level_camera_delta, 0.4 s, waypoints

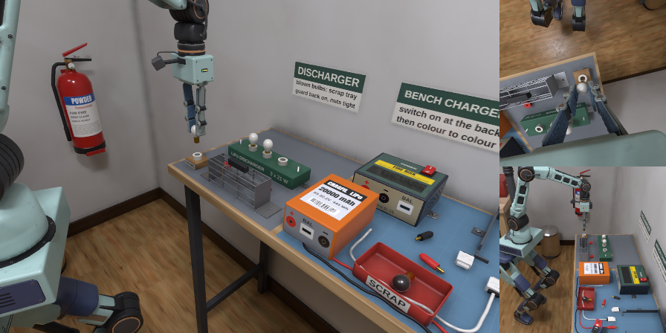R -133 301 745, 0 100 0, -70 0 72, 24. Base. Camera 417, 1 49 87, 100 -3 0

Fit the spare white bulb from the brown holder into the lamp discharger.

R639470464499500500494 B500500500
